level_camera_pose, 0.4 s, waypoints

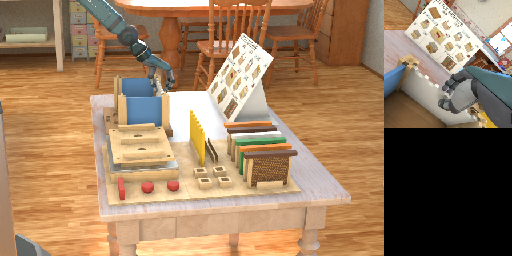R -100 664 2061, 3 100 1, 99 -3 16, 19, tips 15 29 124, 24 64 125, 6 64 126. Base. Camera 804, 1 37 93, 100 -2 0
R475666765503600501599497516019t500500500i500500500m500500500 B500500500

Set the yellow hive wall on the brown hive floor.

R477652766502600501599498516019
